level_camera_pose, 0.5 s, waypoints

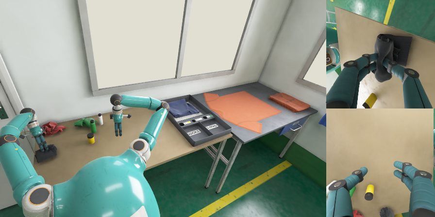R -229 775 870, 0 100 -1, 20 -1 -98, 59, tips 0 -39 145, 12 37 147, -12 38 147. L -671 864 758, 38 84 -38, -59 54 60, 6, tips 0 11 144, 12 -12 146, -12 -12 146. Base. Camera 1727, 5 55 83, 100 -8 0
R443694468500600499520499402059t500500500i500500500m500500500 L332716439538584462441554560006t500500500i500500500m500500500 B500500500

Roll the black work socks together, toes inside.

R443694468500600499520499402060 L330720441543579457444561556000t500494497i500507497m500506498
